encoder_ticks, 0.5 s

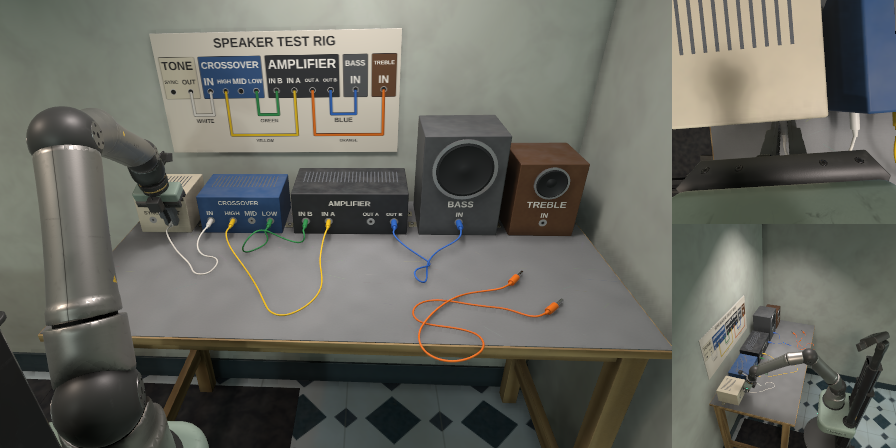R joints -21 33 -10 87 1 41 15, 666 134 850, 33 -1 -94, -3 -100 0, 10. Torso joints 362. Base. Camera -379 -357 1431, 87 5 -49, 4 -100 -3
1813,2428,1936,3042,2056,2511,2213,10,362,0,0,2048

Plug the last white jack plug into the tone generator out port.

1813,2427,1937,3044,2056,2508,2212,26,362,0,0,2048
